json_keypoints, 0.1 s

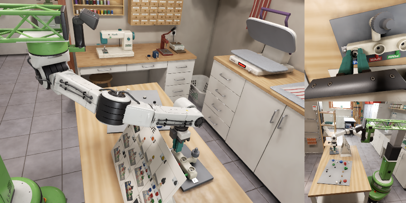R 832 -225 69, 0 0 -100, 16 -99 0, 16. Base. Camera 466 -865 769, 28 80 -53, 95 -29 7
{"arm": {"points": [832.2, -224.7, 188.8, 829.2, -207.2, 68.7, 835.0, -242.8, 68.8]}, "base": [0.0, 0.0, 0.000]}

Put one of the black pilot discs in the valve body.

{"arm": {"points": [832.1, -224.7, 188.8, 828.5, -202.4, 68.8, 835.8, -247.5, 68.9]}, "base": [0.0, -0.1, 0.000]}
